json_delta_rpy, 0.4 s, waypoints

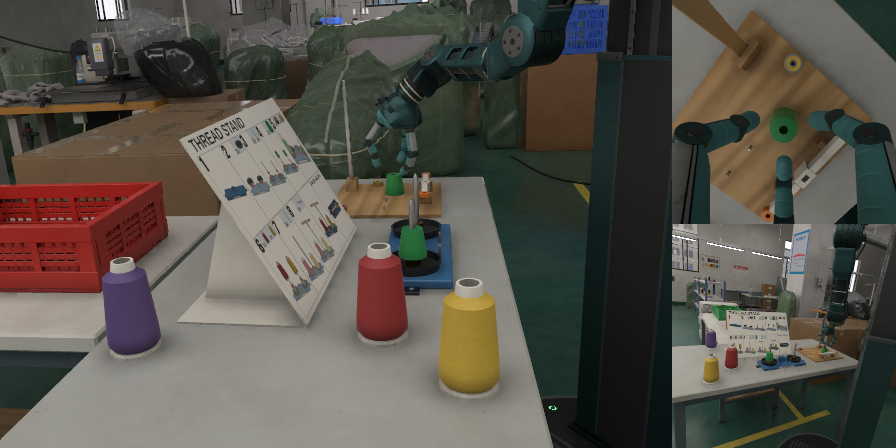R 154 -475 821, 2 -24 -97, -89 43 -12, 58, tips 0 -37 152, 32 19 152, -32 19 152. Base. Camera 941 764 1145, -43 -85 -30, -88 47 -6

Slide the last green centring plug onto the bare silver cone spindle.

{"arm": {"position": {"x": 1.0, "y": 1.0, "z": -41.1}, "thumb": {"thumb_x": 0.0, "thumb_y": -0.1, "thumb_z": 0.0}, "index": {"index_x": 0.0, "index_y": 0.2, "index_z": -0.1}, "middle": {"middle_x": 0.0, "middle_y": 0.3, "middle_z": -0.1}}}
